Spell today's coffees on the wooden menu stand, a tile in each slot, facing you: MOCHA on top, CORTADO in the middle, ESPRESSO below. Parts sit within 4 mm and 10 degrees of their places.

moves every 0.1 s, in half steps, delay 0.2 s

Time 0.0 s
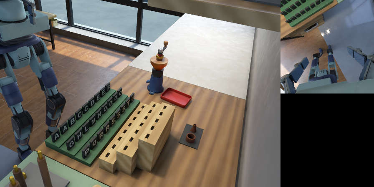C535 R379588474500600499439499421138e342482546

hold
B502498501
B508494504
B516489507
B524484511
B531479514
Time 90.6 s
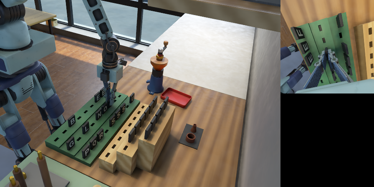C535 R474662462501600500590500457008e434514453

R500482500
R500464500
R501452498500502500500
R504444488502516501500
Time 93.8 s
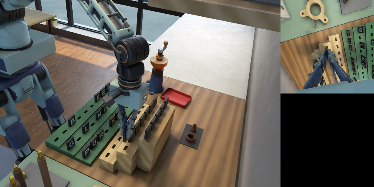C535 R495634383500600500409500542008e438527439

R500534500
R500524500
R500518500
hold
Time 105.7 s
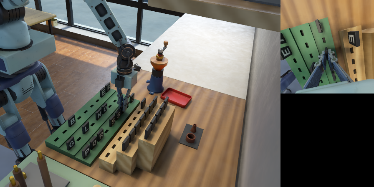C535 R489664454500600500591500458008e438522445

R500488500
R500470500502504501500
R503444499502518501500
R506424496500538500500
R512414495500568500500
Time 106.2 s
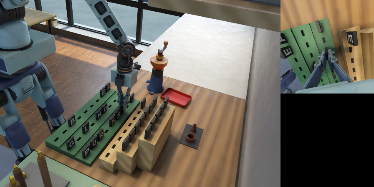C535 R489659454500600500589500455008e435518446

R517418493499592502500
R521438488499604502500
R524462487500606500500
R524484487500608500500
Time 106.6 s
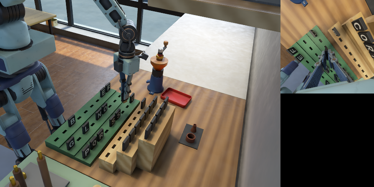C535 R492640452500600500543500410008e430509453

R523496489499606502500
R524502487499606502500
R524502487498606499500
R522500487498606499500
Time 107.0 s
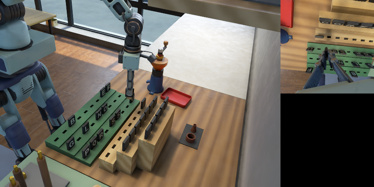C535 R497638450500600500474500403008e433510459

R521498488498606499500
R524500487498608499500
R524502487498608499500
R521500488500606500500
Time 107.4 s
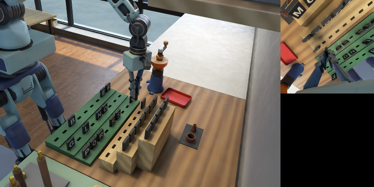C535 R502638447500600500413500451008e437513466

R519500489500600500500
R515502492498578499500
R509506495498554499500
R503506499500526500500
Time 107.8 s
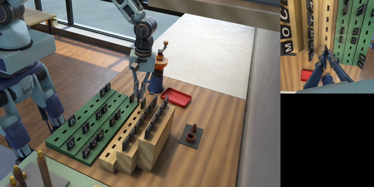C535 R507638445500600500405500531008e441516471

R498506499500508500500
hold
R500502500
hold
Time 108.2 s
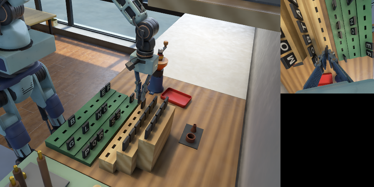C535 R507639444500600500409500542008e442517472

hold
R500516500
R500534500
R500548500
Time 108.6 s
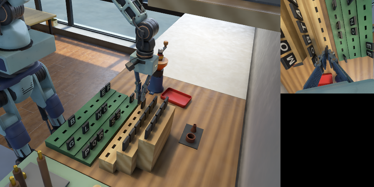C535 R507642444500600500409500542008e443518472

R501552498
R501546498
R500534500
R500522500
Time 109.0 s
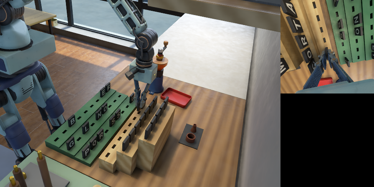C535 R507651444499600500409500542008e447524471

R500516500
R500508500
hold
hold
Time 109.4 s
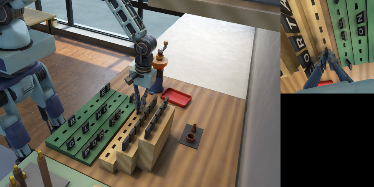C535 R507654444500600500409500542008e448525470

R500506500500500500514
hold
hold
hold
hold
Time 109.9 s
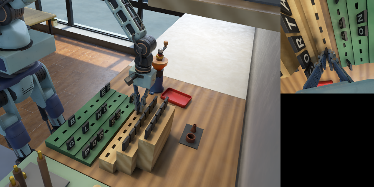C535 R507655444500600500409500542020e448526470

hold
R502488501
R500468500
R494454495
